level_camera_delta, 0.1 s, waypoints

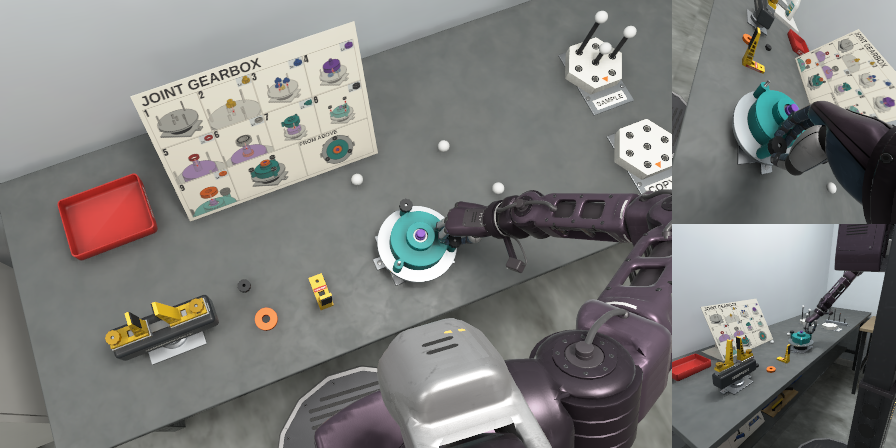R 221 1107 344, 1 100 0, -97 0 26, 17, tips 11 25 104, 21 55 105, 4 53 105, -8 34 49, -18 34 44. Base. Camera 1207, 0 95 32, 100 0 0

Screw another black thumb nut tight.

R498500499500584500485t506526489i497486495m500488495r500501499l500500499 B500500499
